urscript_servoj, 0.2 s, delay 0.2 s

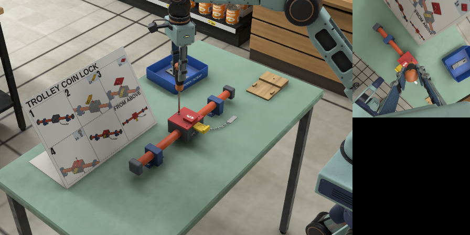R joints -2 41 22 58 -14 83 -44, 621 143 1112, 0 1 -100, 90 -43 0, 31. Torso joints 372. Base. Camera -248 1197 2025, 50 -60 -63, -77 -64 -1
servoj([-0.0417, 0.7194, 0.3809, 1.0042, -0.2388, 1.4526, -0.7647])
rq_move(198)
set_torso([0.372])
set_base([0.000, 0.000, 0.0000])

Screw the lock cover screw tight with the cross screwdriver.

servoj([-0.1402, 0.7184, 0.1921, 0.9871, -0.1227, 1.4492, 0.1000])
rq_move(216)
